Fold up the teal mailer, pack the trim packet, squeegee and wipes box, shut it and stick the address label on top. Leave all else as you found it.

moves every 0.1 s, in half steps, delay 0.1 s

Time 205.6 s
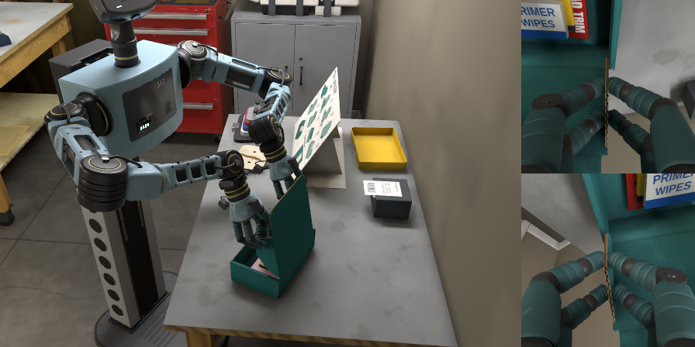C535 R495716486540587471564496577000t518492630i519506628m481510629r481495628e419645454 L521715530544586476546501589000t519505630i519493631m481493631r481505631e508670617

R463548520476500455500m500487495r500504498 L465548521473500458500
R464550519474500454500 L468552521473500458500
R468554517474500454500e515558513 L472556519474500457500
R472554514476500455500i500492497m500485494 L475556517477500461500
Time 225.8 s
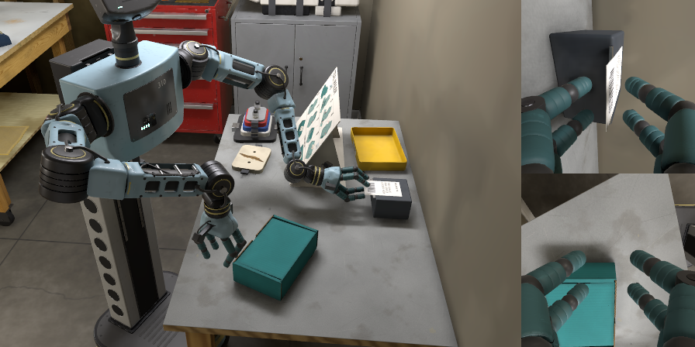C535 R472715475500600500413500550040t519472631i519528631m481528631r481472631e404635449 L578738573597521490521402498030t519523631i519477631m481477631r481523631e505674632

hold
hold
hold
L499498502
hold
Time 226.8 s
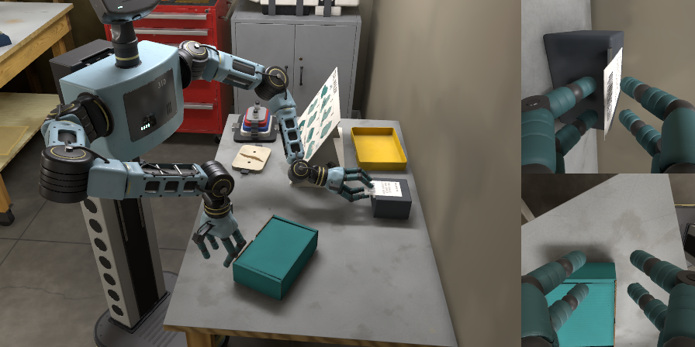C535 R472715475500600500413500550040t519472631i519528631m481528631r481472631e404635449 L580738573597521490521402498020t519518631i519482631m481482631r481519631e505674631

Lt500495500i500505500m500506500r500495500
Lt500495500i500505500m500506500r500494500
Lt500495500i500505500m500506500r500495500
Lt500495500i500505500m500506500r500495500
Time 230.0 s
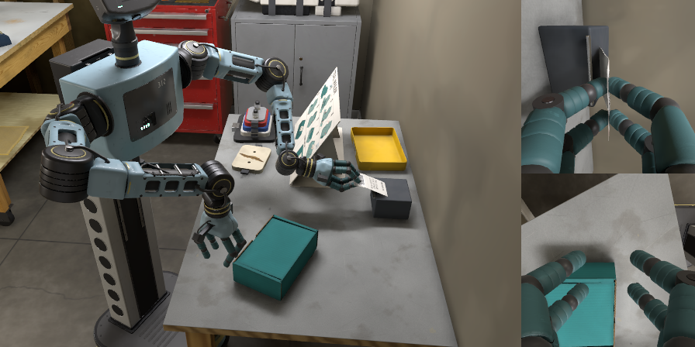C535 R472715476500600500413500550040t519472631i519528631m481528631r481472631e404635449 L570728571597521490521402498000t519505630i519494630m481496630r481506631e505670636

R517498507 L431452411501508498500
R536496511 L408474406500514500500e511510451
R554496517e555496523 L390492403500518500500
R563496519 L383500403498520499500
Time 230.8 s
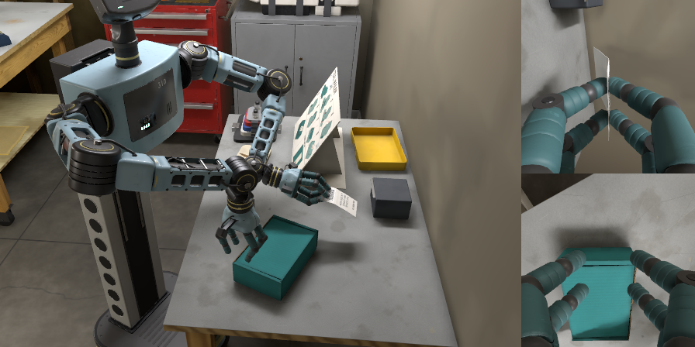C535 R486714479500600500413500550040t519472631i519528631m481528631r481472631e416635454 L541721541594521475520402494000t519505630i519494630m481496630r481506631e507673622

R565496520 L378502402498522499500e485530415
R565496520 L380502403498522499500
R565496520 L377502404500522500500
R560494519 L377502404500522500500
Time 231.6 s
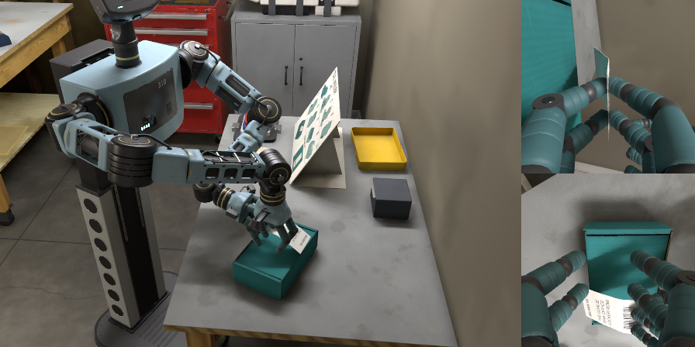C535 R503713484500600500413500550040t519472631i519528631m481528631r481472631e431639465 L503722510586521454518402490000t519505630i519494630m481496630r481506631e498684595

hold
L494500498
hold
hold
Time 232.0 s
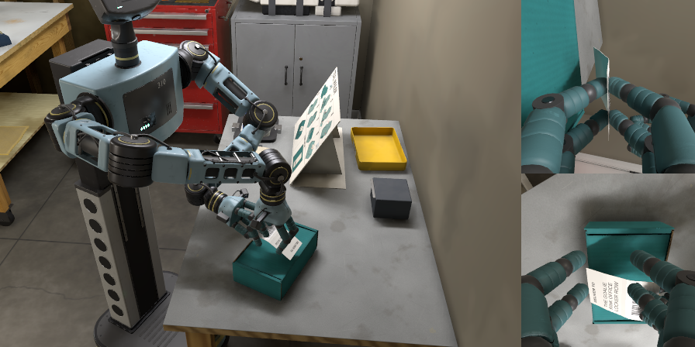C535 R503713484500600500413500550040t519472631i519528631m481528631r481472631e431639465 L499722507585521451518402490000t519505630i519494630m481496630r481506631e496685591

R515514511t500505500i500495500m500495500r500505500e519508518 L495520504
R529530521e534518535 L492538504
R544542532t500505500i500495500 L490548507502500504500
R549548535t500505500i500495500m500495500r500504500 L489544509506500512500e491512499
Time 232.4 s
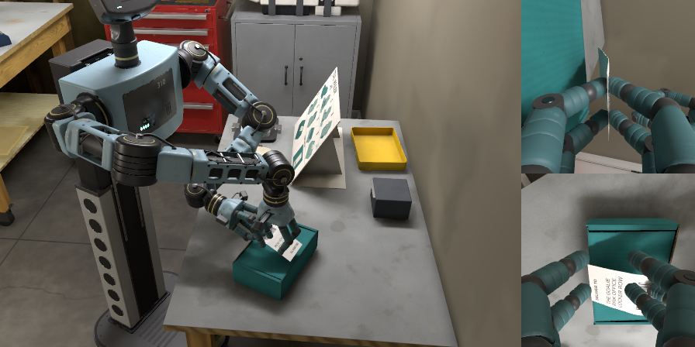C535 R506715486500600500413500550033t519476631i519525631m481524631r481475631e433640467 L498725507585521451518402489000t519505630i519494630m481496630r481506631e495686591

R545550537t500505500i500495500m500495500r500504500 L489536509512500521500r500476485e500502503
R538552540t500505500i500495500r500504500 L490528507514500528500
R527554544t500505500i500495500m500496500r500504500 L491516506512500524500
R516554546t500505500i500495500m500496500r500504500
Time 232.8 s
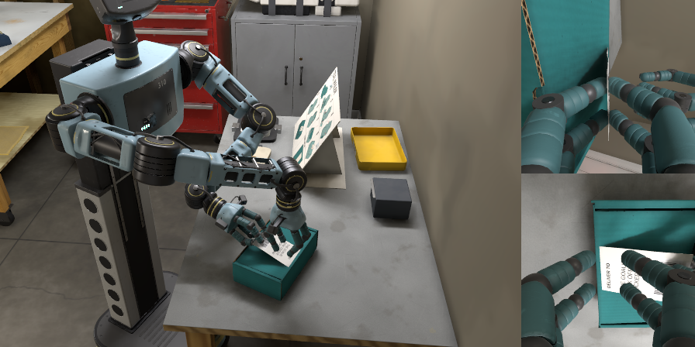C535 R513724491500600500413500550022t519482631i519519631m481519631r481479631e441646475 L497732508582533453528405484000t519505630i519494630m481496630r481506631e494687591

R506552539t500505500i500495500m500496500r500504500 L496502502
R499550529t500505500i500495500m500496500r500504500
R495542516t500504500i500495500m500496500r500504500
R496534509t500503500i500496500m500496500r500504500
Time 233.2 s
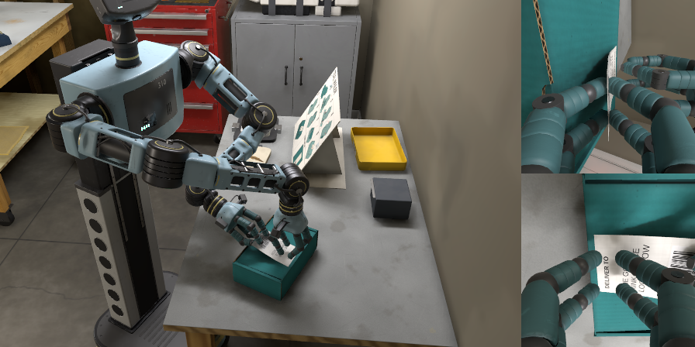C535 R515732497500600500413500550010t519488631i519514631m481515631r481484631e444652481 L496732508580537454533407482000t519505630i519494630m481496630r481506631e495687592

R495528504i500497500m500496500r500504500
R497522500t500503499i500496499m500496499r500503499
R497516500t500508497i500489495m500490496r500510496
R497518500t500510495i500484492m500486493r500514493
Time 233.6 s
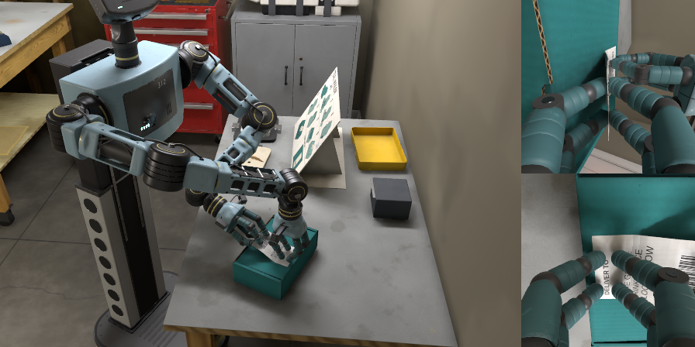C535 R515736498500600500413500550004t519491631i519510631m481511630r481488630e444654482 L496732508580537454532407482000t519505630i519494630m481495631r481506631e495687592

Rt500509496r500513494
Rt500505498i500489495m500492496r500508497
Rt500506498i500488495m500491496r500509496
Rt500495503i500504503m500505503r500496503
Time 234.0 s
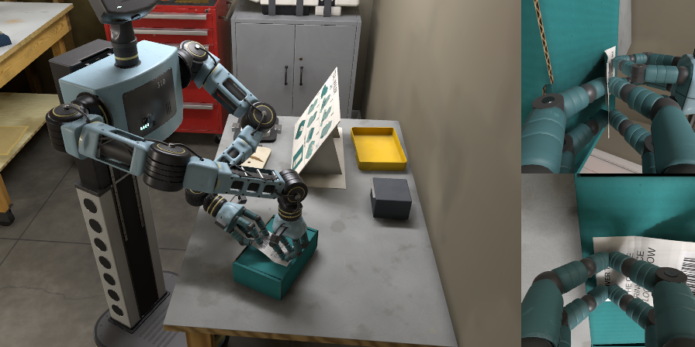C535 R515736498500600499413501550000t519495628i519506628m481505628r481494628e444655482 L496732508580537454532407482000t519505630i519495630m481495631r481506631e495687592

Rt500499501i500499500m500499500r500500501
Rt500503499i500491497m500492497r500507498
Rt500498501i500501501m500501501r500498501
R497514500t500501500i500495499m500496499r500503499
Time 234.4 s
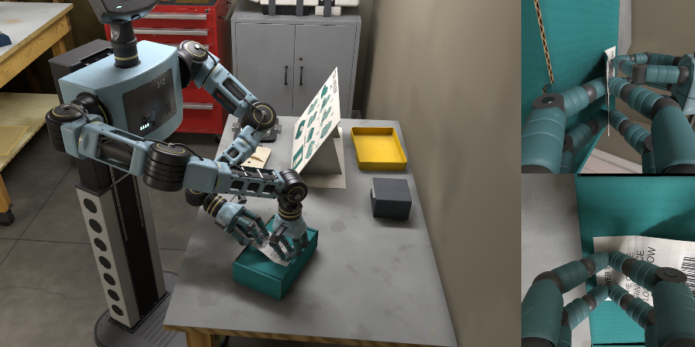C535 R515736498500600499413501550000t519495629i519506629m481506629r481494629e444655482 L496732508580537454532407482000t519505630i519495630m481495631r481506631e495687592

Rt500504498i500491496m500491496r500508497
Rm500492496r500507497
Rt500503499i500492497m500493497 Lt500493497i500510496m500512495r500487494
Rt500504499 L500498500t499500500i500499500m500499500r500499500
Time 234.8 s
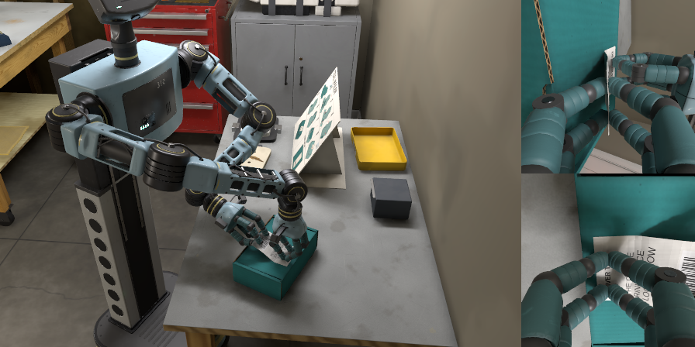C535 R515736498500600500413501550000t519494629i519506629m481506629r481494628e444655482 L496732508580537454532407482000t519505630i519494630m481495631r481506631e495687592

Rt500505499i500491496m500491496r500508497 L500496500t500502500i500498500m500498500r500502500
L500494500t500504500i500496500m500496500r500504500
Rm500492496 L500492500t500510500i500491500m500489500r500510500
Rt500504499i500492497m500493497 L500490500t500510500i500490500m500488500r500509500
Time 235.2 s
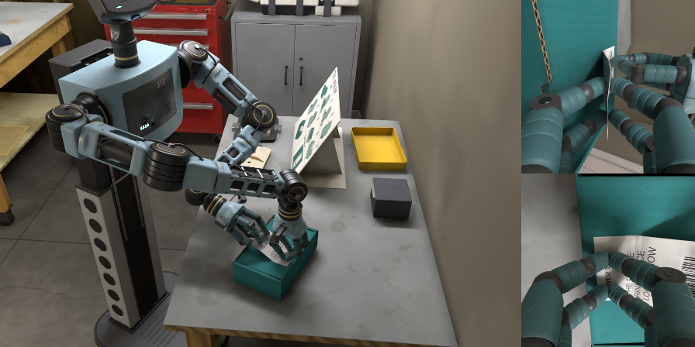C535 R515736498500600499413501550000t519495629i519506629m481506629r481494628e444655483 L496732509580537454532407482001t519509630i519491630m481492631r481509631e495687592

Rt500503499i500493497m500494497r500506498 L497492500t500507501i500493501m500488500
Rt500502500i500494498m500495498r500505499 L493494503m500492499
Ri500495498r500504499 L488496506
Rt500501500m500496499r500503499 L484498508
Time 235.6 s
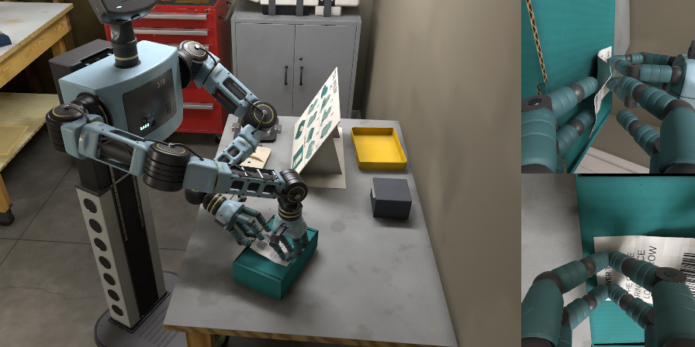C535 R515736498500600499413501550000t519495629i519506629m481506629r481494629e444655482 L496731509581537454532407482018t519517631i519483631m481478632r481517631e495687592

Ri500496499r500502499 L480498510m500502499
Rt500500501m500497499r500501500 L476500510m500504499
Ri500497499m500498499 L473498513m500505498
L471498513m500507498
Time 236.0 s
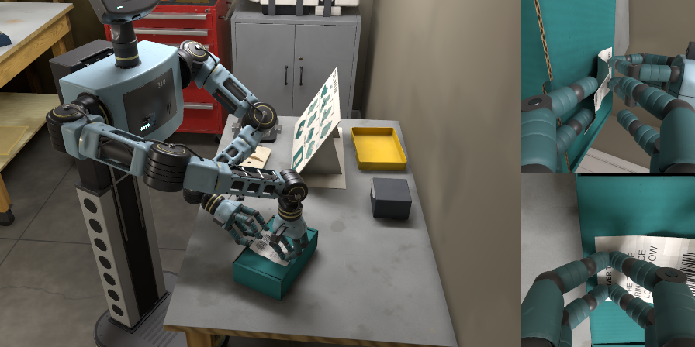C535 R515736498500600500413500550000t519495629i519507629m481506629r481494629e444655482 L495731510581537455532407482019t519517632i519483631m481476632r481517631e495687592

Rt500498500r500501500 L468498514m500507497
Rt500498501i500498500m500499500r500499501 L476500512m500504500
Rt500497501 L476502512
Rt500500501i500496499m500497499r500502499 L472502514m500500501
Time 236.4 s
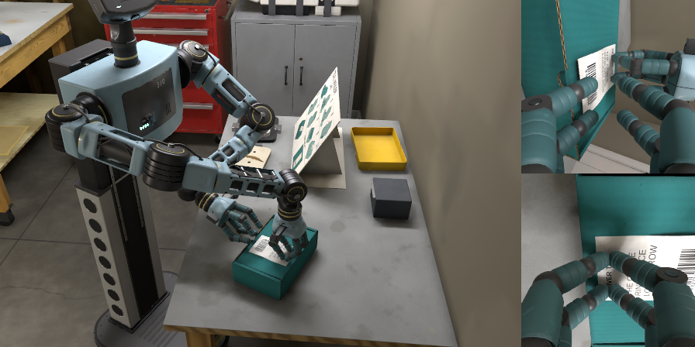C535 R515736498500600500413501550000t519495629i519507629m481506629r481494629e444655482 L490730512580537454532407482018t519517632i519483631m481483630r481517631e494688592

Rt500501500i500494498m500495498r500504499 L475502514
L483500510
hold
hold
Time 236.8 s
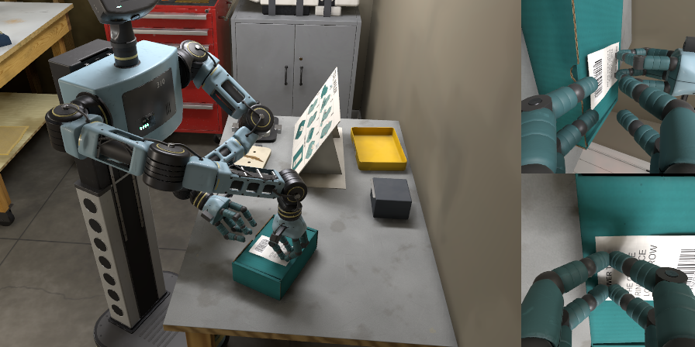C535 R515736498500600500413501550000t519495629i519507629m481506629r481494629e444655483 L486730514580537454532407482018t519517632i519483631m481483631r481517631e493689592

Rm500495499r500503499
hold
Rm500496499
Ri500495499
hold
Rt500500501m500497499r500502499 L503502500
Ri500496499 L504502498
Rr500502500
Rt500499500i500497499m500498499r500501500 L503502500
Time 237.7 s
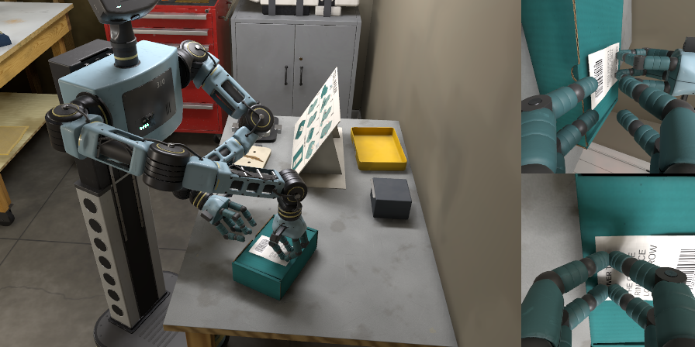C535 R515736498500600500413500550000t519495629i519507629m481506629r481493629e445655483 L486730514580537454532407482018t519517632i519483631m481483631r481517631e493689592

Rt500498501i500498500m500499500r500500501
Ri500499500m500500501r500499501
Rt500499501i500498500m500499500r500500501
Ri500497500m500498500r500501500 L500500503
R498508499 L499496522
R497500500i500498500m500499500r500500501 L503492547
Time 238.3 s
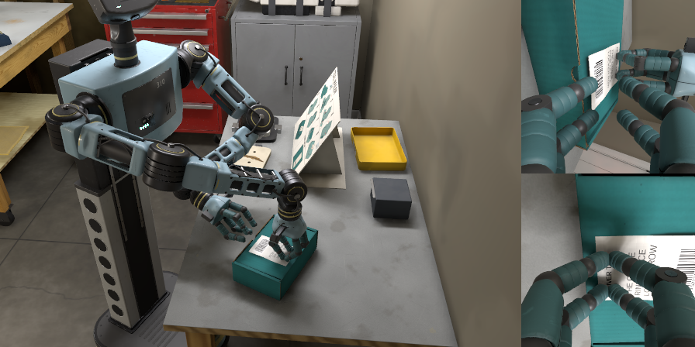C535 R515736498500600500413501550000t519495629i519507629m481506629r481493629e444655482 L486731514580537454532407482018t519517632i519483631m481483631r481517631e493689592

R493488503t500498501i500499500m500501500r500499501 L523486584
R485478507e495474484 L549482612
R462476522i500500501r500499500e483460468 L568476631
R440480535t500497501i500503501m500503501r500498501 L579472636502498501500
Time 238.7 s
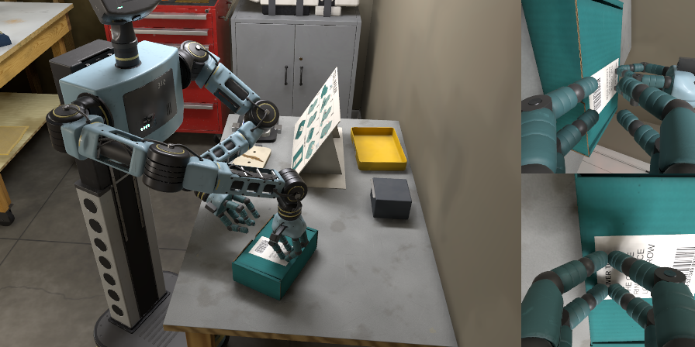C535 R514735498500600500413500550000t519493630i519507630m481507630r481492630e444654481 L490729524580538453533407481018t519517632i519483631m481483631r481517631e498687601

R440498535r500498501 L590466632503498502500
R452516525 L601462623504498505500
R473524513m500501501 L612460615504498505500
R489526505 L607460607504498505500
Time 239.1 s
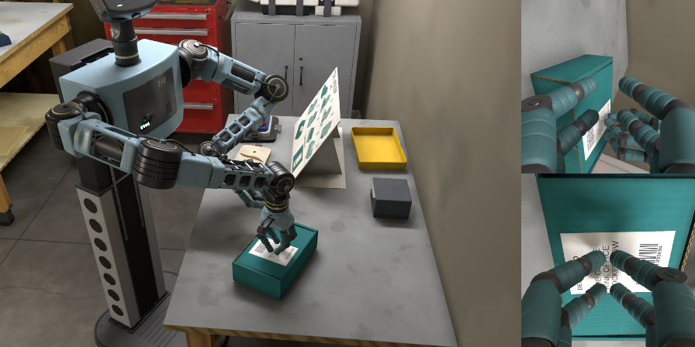C535 R506734503501600499413501550004t519490631i519510631m481510631r481491631e441649476 L503724545579539454534408480018t519517632i519483631m481483631r481517631e505675625

R494518501 L577468578502498504500
R494508501
R490494503
R485482507r500499501
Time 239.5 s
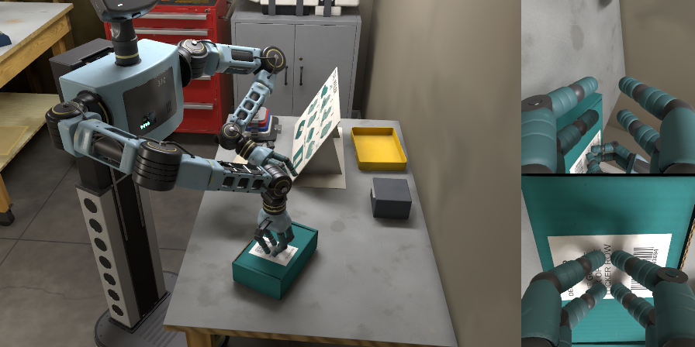C535 R505736503501600499413501550004t519490631i519510631m481510631r481491631e441650475 L517719559579542455537409479018t519517632i519483631m481483631r481517631e502663646

R465478517
R450482528e485472479 Le503500500
R448498527e491482486
R460514521
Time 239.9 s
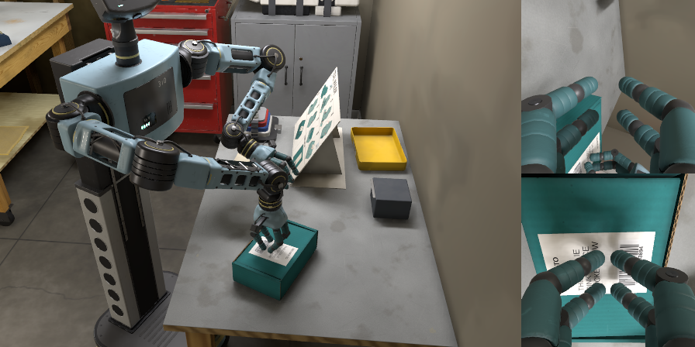C535 R501734506500600500413501550005t519489631i519510631m481510631r481490632e439647473 L518719559579542455537409479018t519517632i519483631m481483631r481517631e502662647

R479522509
R490524503
R494518501r500500499
R494508501
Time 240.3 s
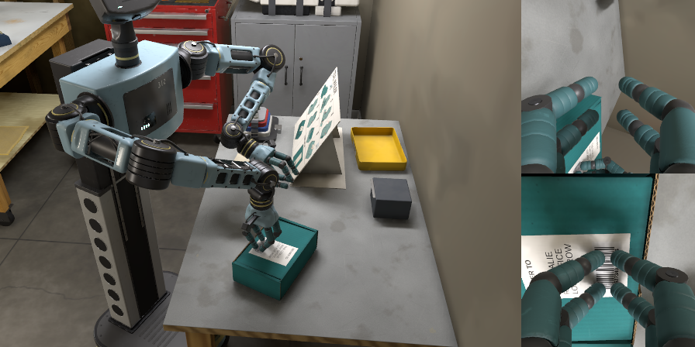C535 R497736508501600500413501550005t519489631i519510631m481510631r481490631e439647472 L518719559579542455537409479018t519517632i519483631m481483631r481517631e502663647

R494488501 L497500500
R494468501
R497466500t500501500
R497474500
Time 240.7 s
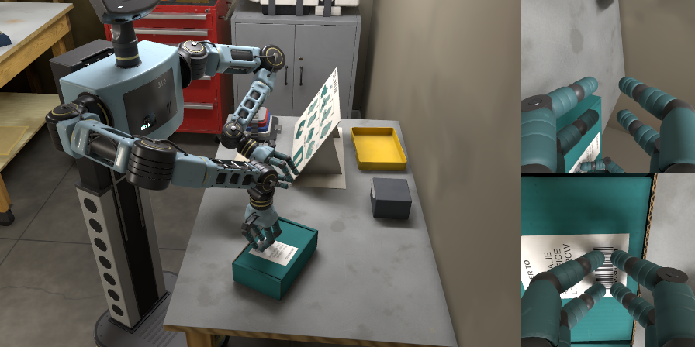C535 R497735508500600500413500550005t519489631i519510631m481510631r481490631e438646472 L518719560579542455537409479018t519517632i519483631m481483631r481517631e502663647

hold
hold
R498498499
hold
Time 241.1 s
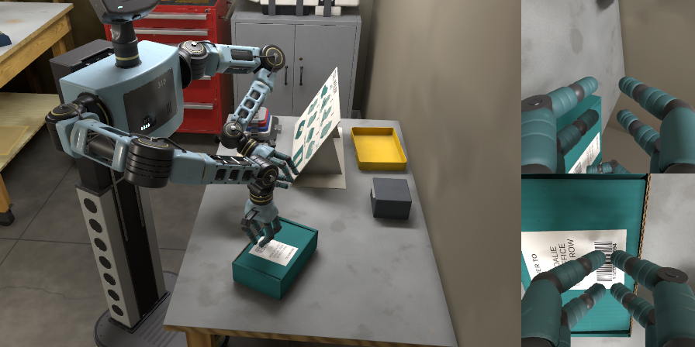C535 R497732508500600500413500550004t519490631i519510631m481510631r481490631e438645471 L518719560579542455537409479018t519517632i519483631m481483631r481517631e502663647

hold
hold
R496500499
L496498499
R497500498
R497498498
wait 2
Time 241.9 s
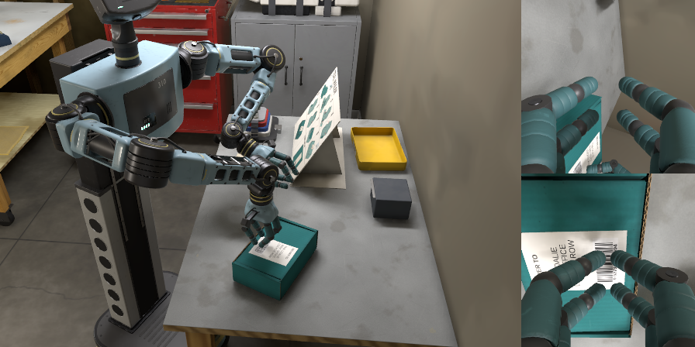C535 R497732508500600500413500550004t519490631i519510631m481510631r481490631e438645471 L518719559579542455537409479018t519517632i519483631m481483631r481517631e502663647

hold
R501450481t500494500i500506500m500506500r500494500e491474491 Lt500505500i500495500m500495500r500506500
R503404458t500482500i500518500m500518500r500482500e475450477 Lt500516500i500484500m500484500r500516500
R492382423t500478500i500522500m500522500r500478500e453442456
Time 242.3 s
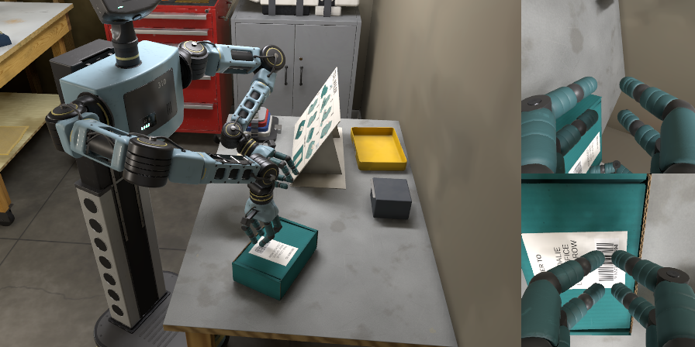C535 R497729507500600500413500549009t519487631i519513631m481512631r481487631e437644471 L518719559579542455537409479023t519520632i519481631m481481631r481519631e502663647

R474392390t500483500e432448441
R460410367r500490500e418462433 L496498499
R454424363e414468438
R463446397
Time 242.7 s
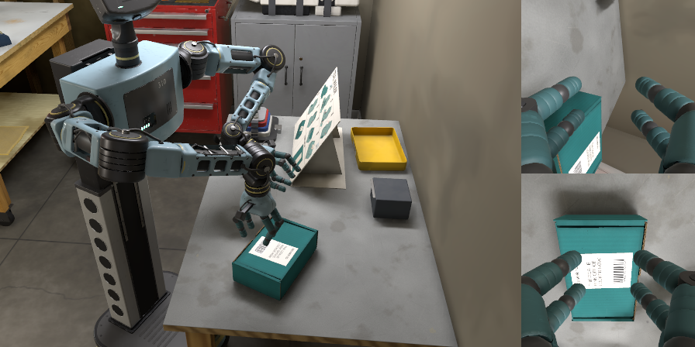C535 R494712490501600500413501550048t519468631i519532631m481532631r481468631e428635462 L518719559579542455537409479050t519533632i519467631m481467631r481532631e502663647

R476470441
hold
hold
hold
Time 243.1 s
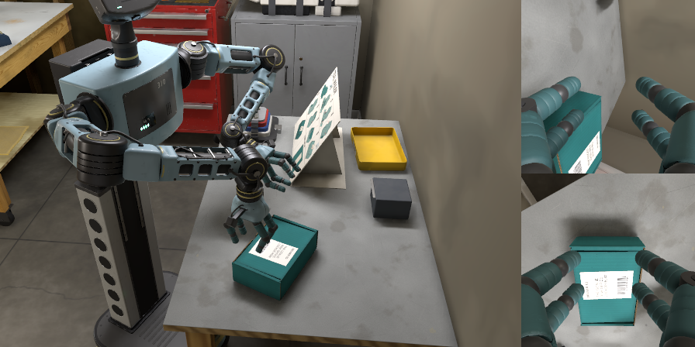C535 R490707480500600500413500549050t519467631i519533631m481533631r481467631e420632457 L518719559579542455537409479050t519533632i519467631m481467631r481533631e502663647

hold
hold
hold
hold
